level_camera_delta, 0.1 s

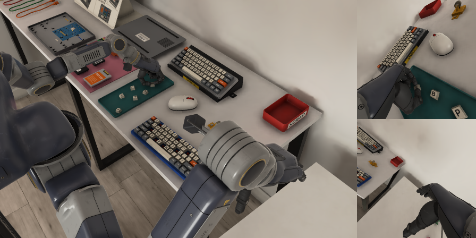R 124 554 364, 0 100 0, 74 0 67, 96, tips 15 -12 123, 21 106 124, 4 106 125, -13 107 122, -28 104 102. L -150 912 1102, 0 100 0, -98 0 -20, 3, tips 18 -33 107, 19 -58 108, 6 -44 67, -10 -40 60, -21 -39 54. Base. Camera 920, -4 71 70, 100 5 0

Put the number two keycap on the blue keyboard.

R500500500 L500485498500499500497t500495497i501507497m500500498r500499497l500499498
